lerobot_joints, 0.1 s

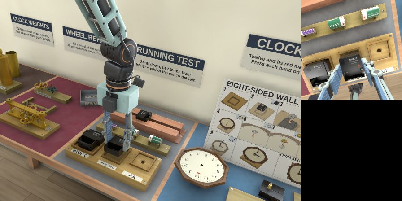R joints 16 36 15 116 -18 30 -16, 464 -30 85, 0 0 -100, 46 -89 0, 50. Torso joints 352. Camera 163 -526 575, 55 66 -51, 80 -60 9
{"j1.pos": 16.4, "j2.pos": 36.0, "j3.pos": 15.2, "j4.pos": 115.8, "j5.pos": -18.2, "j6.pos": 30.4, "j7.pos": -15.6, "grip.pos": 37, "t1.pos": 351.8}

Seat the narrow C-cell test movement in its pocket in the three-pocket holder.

{"j1.pos": 16.3, "j2.pos": 36.3, "j3.pos": 15.1, "j4.pos": 115.7, "j5.pos": -18.3, "j6.pos": 30.3, "j7.pos": -15.6, "grip.pos": 33, "t1.pos": 351.7}
